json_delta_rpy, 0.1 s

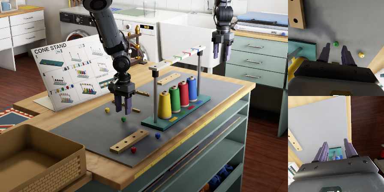R 183 -338 187, 0 0 -100, -100 0 0, 51. L 354 214 65, 0 0 -100, 100 0 0, 38. Base. Camera -615 1397 742, 55 -75 -37, -81 -59 -1

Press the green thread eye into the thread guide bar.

{"left": {"position": {"x": 0.8, "y": 0.5, "z": -9.4}}}
